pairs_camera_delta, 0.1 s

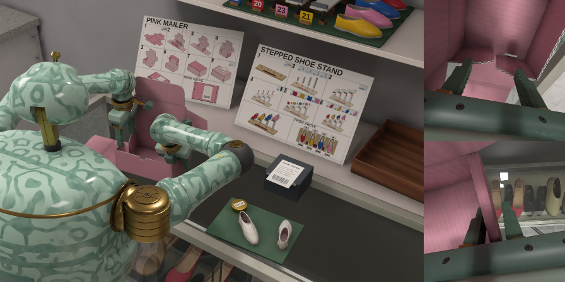R -97 81 1696, 21 56 80, 91 19 -37, 24. L -284 -15 1709, -2 80 60, -37 55 -74, 65. Base. Camera 1105, 2 -80 -60

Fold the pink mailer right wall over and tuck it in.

R: position x=+6 y=+19 z=+13 rotation rx=-1.3 ry=+3.6 rz=-2.0 grip=+1 | L: position x=-1 y=+9 z=+7 rotation rx=-0.5 ry=-0.2 rz=+0.3 grip=+1 | base forward=+0 left=+0 turn_left=+0.0
